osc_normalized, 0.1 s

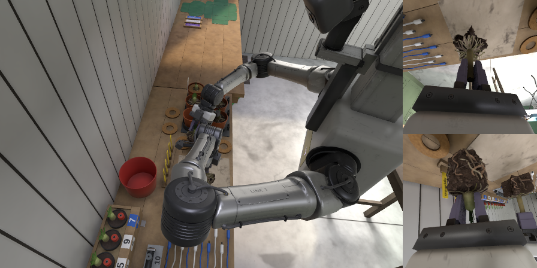R 515 -1 165, 15 59 -80, -97 25 0, 20. L 390 179 207, 0 0 -100, -2 -100 0, 13. Base. Camera 243 640 956, 23 -61 -76, -91 -41 6

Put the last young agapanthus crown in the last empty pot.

[0.069, -0.128, 0.047, -0.002, 0.001, -0.028, 0.63, 0.078, 0.060, 0.081, -0.002, 0.002, 0.116, 1.00, 0.000, 0.000, 0.000]
